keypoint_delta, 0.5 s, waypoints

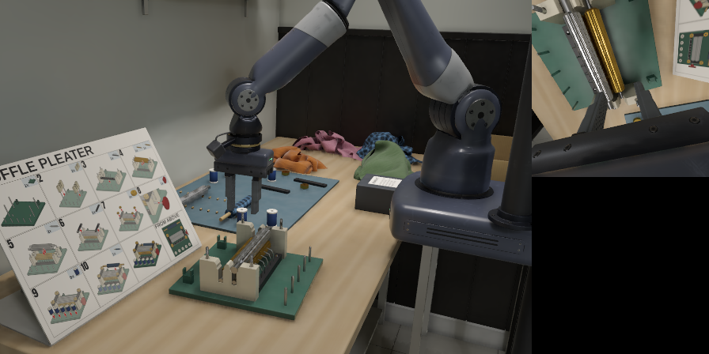R -40 369 952, -1 100 1, -94 -1 34, 42. Base. Camera 510, 1 31 95, 100 -2 0

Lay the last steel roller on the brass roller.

R432526662488502502490497507 B500500500
